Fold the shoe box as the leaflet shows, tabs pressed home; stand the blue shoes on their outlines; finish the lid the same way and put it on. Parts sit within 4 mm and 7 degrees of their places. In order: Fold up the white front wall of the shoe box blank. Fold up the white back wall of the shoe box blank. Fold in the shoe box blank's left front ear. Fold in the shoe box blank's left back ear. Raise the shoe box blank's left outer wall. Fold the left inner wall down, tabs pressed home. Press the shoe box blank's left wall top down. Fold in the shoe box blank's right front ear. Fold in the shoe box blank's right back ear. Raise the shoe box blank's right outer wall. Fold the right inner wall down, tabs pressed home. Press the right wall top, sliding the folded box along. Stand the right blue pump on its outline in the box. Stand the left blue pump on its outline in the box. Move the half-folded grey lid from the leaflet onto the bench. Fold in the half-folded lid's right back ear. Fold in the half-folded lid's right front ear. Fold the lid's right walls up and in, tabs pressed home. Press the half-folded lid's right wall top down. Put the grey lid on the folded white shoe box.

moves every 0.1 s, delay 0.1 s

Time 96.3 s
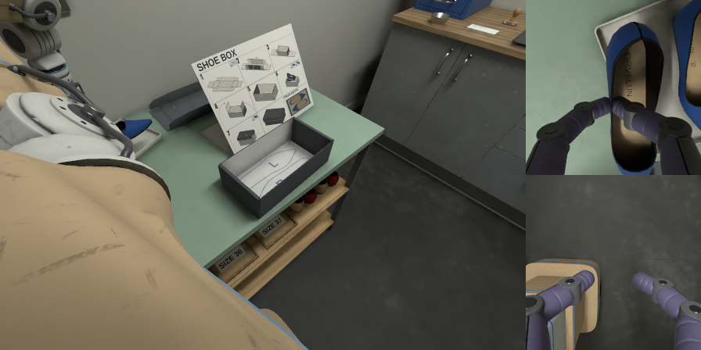C549 R629602229515598513566500425036t500474646i500526646e619519169 L387604368494600493433502575000t500505645i500493646e401512323 E549550

L513495495502518498500
L513496496502518498500e496496491
L514497496502519498500e496498492
L514497495502519498500
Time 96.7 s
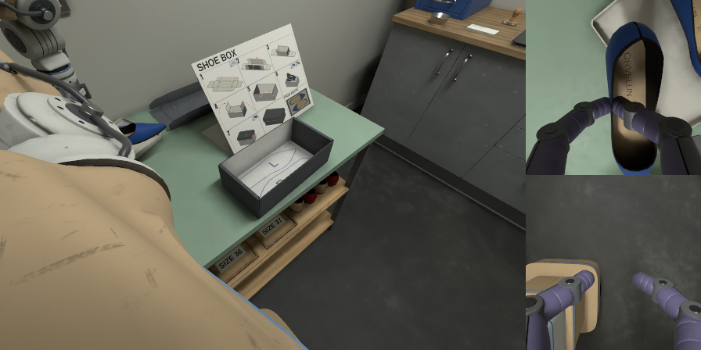C549 R629602229514598513566500425036t500474646i500526646e619519169 L393603367496600497456501590000t500505645i500493646e400509320 E549550

L514497495503519498500
L513497496503519498500
L513497496502519499500
L513497496502519499500
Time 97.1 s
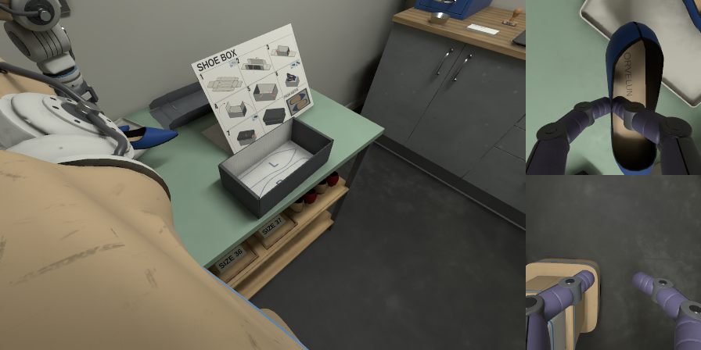C549 R629602229514598513566500425036t500474646i500526646e619519169 L399602366498600501483499599000t500505645i500493646e399507316 E549550

L513497495503519499500
L514497495503519499500
L513497495503518500500
L514497496503519500500
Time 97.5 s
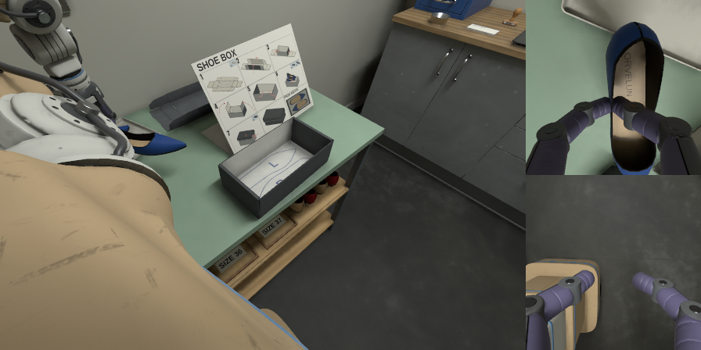C549 R629602229514598513566500425036t500474646i500526646e619519169 L405602365499600505511495599000t500505645i500492646e398505313 E549550

L514497496503519500500
L514497496503519500500
L513497495503519500500
L513497495503518500500
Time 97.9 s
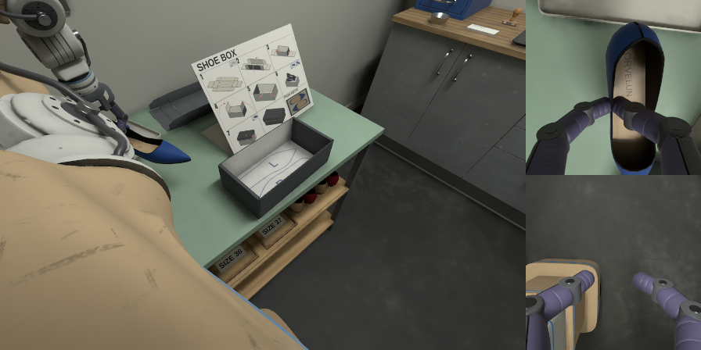C549 R629602229514598513566500425036t500474646i500526646e619519169 L410601364500600509538492592000t500505645i500492646e398503311 E549550

L514497496503519500500
L514497496503519501500
L513497495503518501500
L513497496503518501500
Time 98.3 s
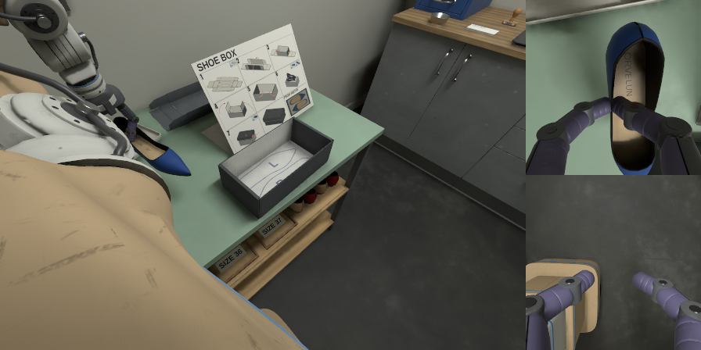C549 R629602229515598513566500425036t500474646i500526646e619519169 L416601363502599513562489578000t500505645i500492646e398502310 E549550

L514497496503519501500e499501500
L513498496503519502500e499501500
L512498495503517502500
L508498496502510501500
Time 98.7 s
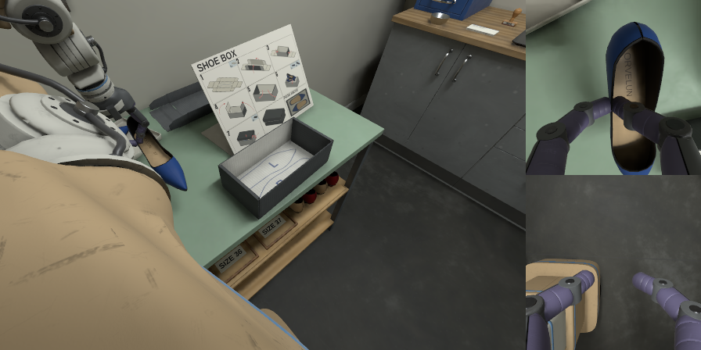C549 R629602229515598513566500425036t500474646i500526646e619519169 L422601362503599516581488558000t500505645i500492646e398502309 E549550

L503497498501504500500
hold
hold
hold
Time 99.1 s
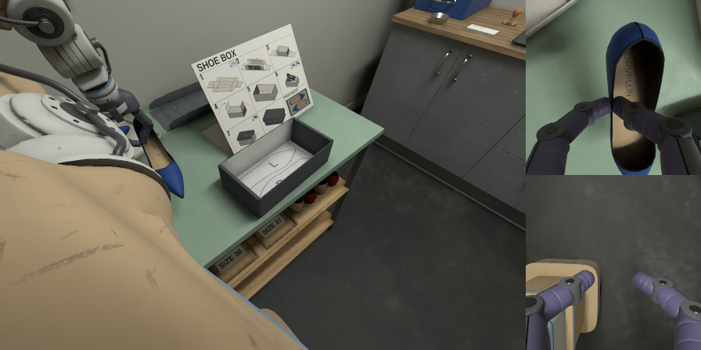C549 R629602229514598513566500425036t500474646i500526646e619519169 L424601361503598518586488550000t500505645i500492646e398501309 E549550

L504500498500502500500
L514503498501506500500e497510507
L527507498503511500500e495519513
L539510499505516500500e496527520
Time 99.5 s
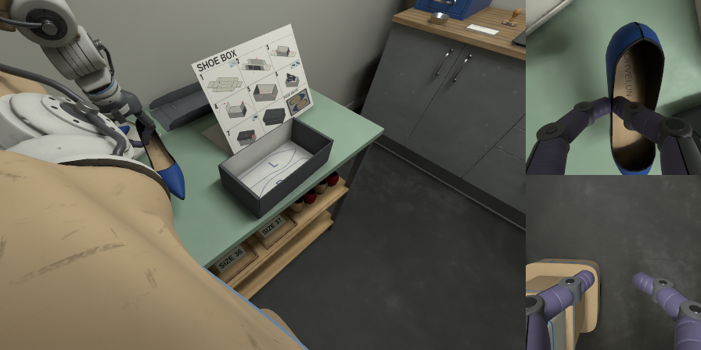C549 R629602229514598513566500425036t500474646i500526646e619519169 L426602361504598518588488547000t500505645i500492646e398503310 E549550

L550510498506520500500e499533527
L558506498506524499500e503539533
L564501497506529498500e509543537
L568495496507532497500e516544539
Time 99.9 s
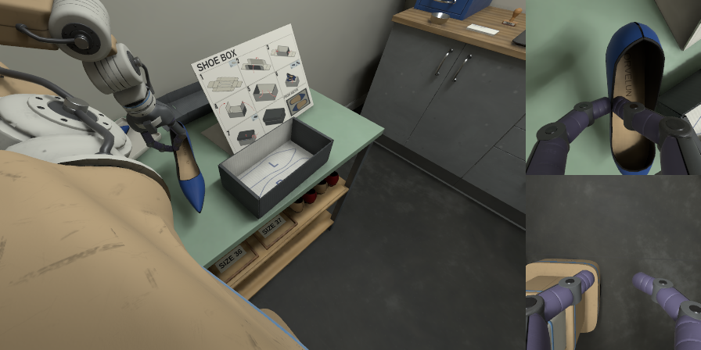C549 R629602229514598513566500425036t500474646i500526646e619519169 L446606361509597524597486520000t500505645i500492646e397516321 E549550

L570488494507534496500e524541539
L572480493507536495500e533534539
L571473491507538494500
L567467489506538493500
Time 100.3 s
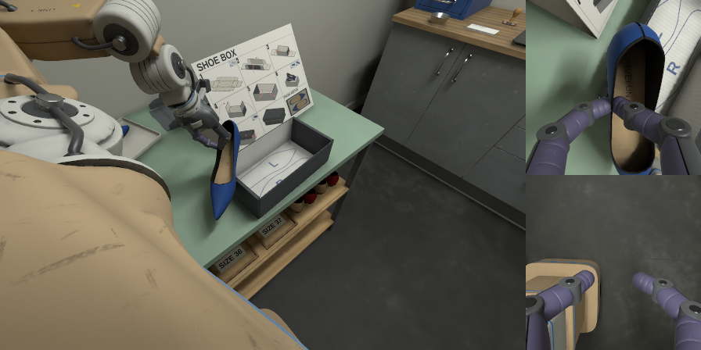C549 R629602229514598513566500425036t500474646i500526646e619518169 L476602360526593525594482470000t500505645i500492646e406533337 E549550

Re500501501 L563463487505538493500e537505526
L558459485504536492500e536499521
Re500499502 L549459485503532492500e532493517
L536466486502525494500e524492511
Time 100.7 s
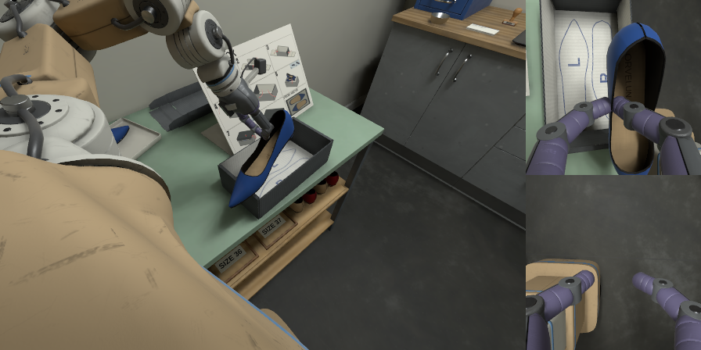C549 R629603229515598513566500425036t500474646i500526646e618519169 L503588355545588513562479425000t500505645i500492646e421536348 E549550

L521476491501516496500
L509486495500508497500
L502495498
hold
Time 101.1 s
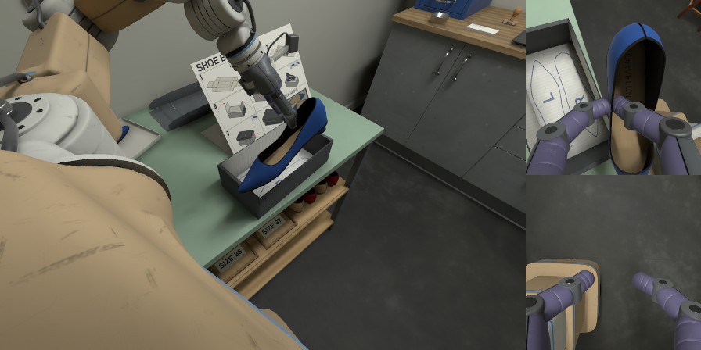C549 R629602229514598513566500425036t500474646i500526646e618519169 L514578351552585501539477411000t500505645i500492646e427533351 E549550

hold
L500499501499499501500
L504503512498497506500e518495507
L509509524496495512500e535485510
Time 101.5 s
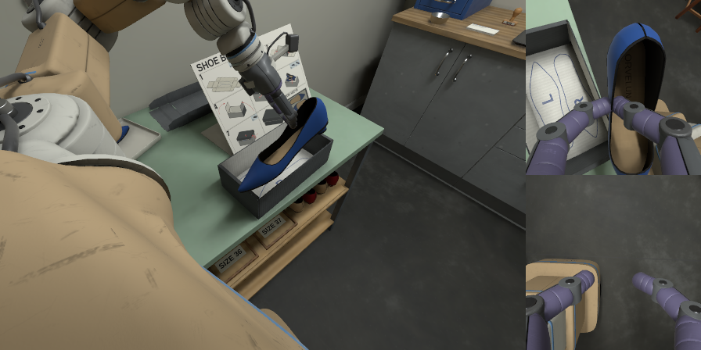C549 R629602229514598513566500425036t500474646i500526646e618519169 L514578352552585501539477411000t500505645i500492646e428534351 E549550

L512512531496493515500e542475509
L511512533497493515500e544474506
L510511533497492515500e548475503
L509513531497492516500e555477500
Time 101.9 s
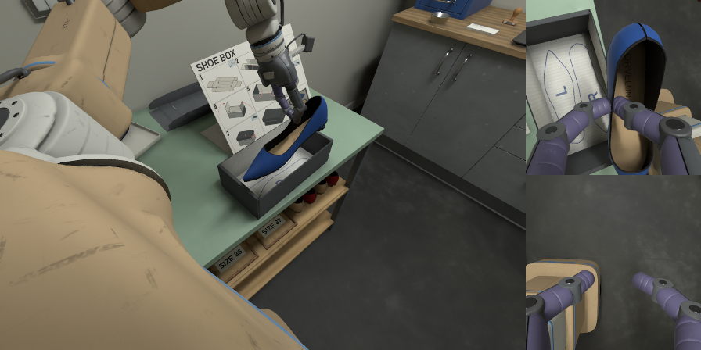C550 R629602229514598513566500425036t500474646i500526646e618519169 L518583364536593499550480416000t500505645i500492646e442526355 E549550

L509516528499492516500e556479495
L508522524500492515500e557487493
L505530517500493512500e547497493
L503534509500496508500e534505495
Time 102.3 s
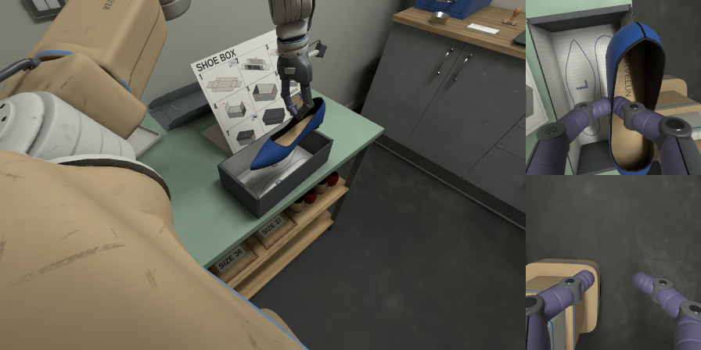C549 R629602229514598513566500425036t500474646i500526646e618519169 L521591376514599497563489423000t500505645i500493645e464518354 E549550

L500523503500498504500e519505497
L498508500
hold
hold
